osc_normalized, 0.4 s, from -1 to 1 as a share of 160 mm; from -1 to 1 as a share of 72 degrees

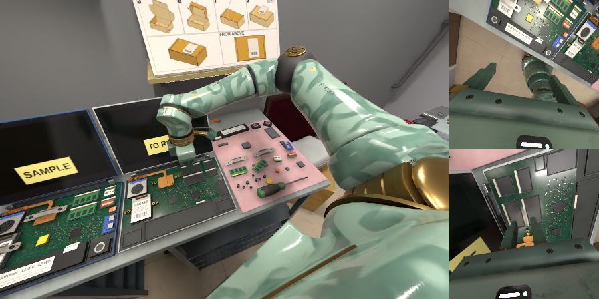R 482 -137 65, 1 1 -100, -96 28 -1, 27. L 401 284 272, 0 0 -100, 0 -100 0, 110. Base. Head -36 46. Camera 151 -47 475, 56 -41 -72, -59 -81 0

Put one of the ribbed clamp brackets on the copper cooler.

[-0.167, -0.637, 0.004, -0.002, -0.001, 0.007, 0.51, 0.000, 0.000, 0.000, 0.000, 0.000, 0.000, -1.00, 0.000, 0.000, 0.000, 0.000, 0.000]
